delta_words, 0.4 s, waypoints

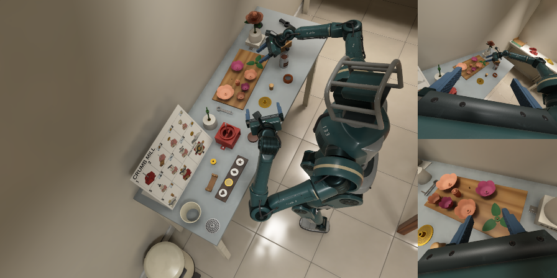R 59 1542 1257, -75 66 -7, -11 -1 99, 64. L 40 1196 709, -3 37 93, 99 -12 9, 110. Base. Camera 1635, -13 89 44, 99 15 0

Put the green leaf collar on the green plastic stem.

R right 15 down 16 away 22 cw 2 L right 0 B500500500
